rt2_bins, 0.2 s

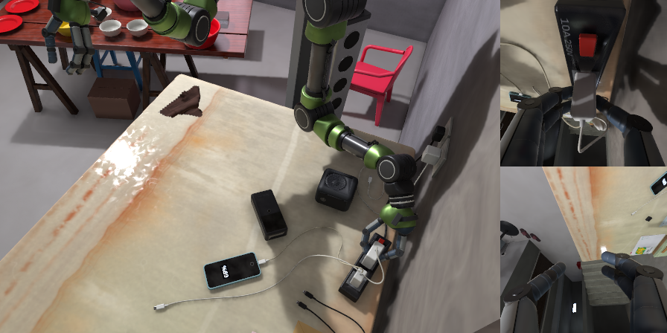R 717 105 1272, 48 25 -84, -48 87 -2, 52, tips 0 -35 145, 12 34 146, -12 34 147. L 189 683 851, 63 22 -74, -34 94 0, 22, tips 0 20 144, 12 -19 146, -12 -18 146. Base. Camera 693 884 1752, -31 -54 -78, -87 49 1

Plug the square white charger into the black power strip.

0 128 128 128 128 128 128 150 128 128 128 128 128 128 128 128 128 128 128 125 128 128 128 241 128 128 128 128 128 128 128 128 128 128 128 128
